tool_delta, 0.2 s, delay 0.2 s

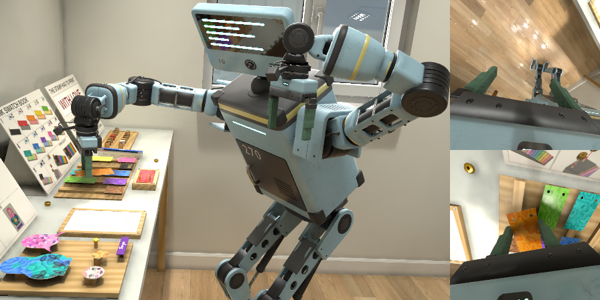R -413 507 1404, -1 100 0, -43 0 90, 53. L 166 243 1053, 0 100 0, -57 0 82, 110. Base. Camera 1378, 2 28 96, 100 -7 0

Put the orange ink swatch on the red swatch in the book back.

R390501497501499426496 L500500500 B500500500
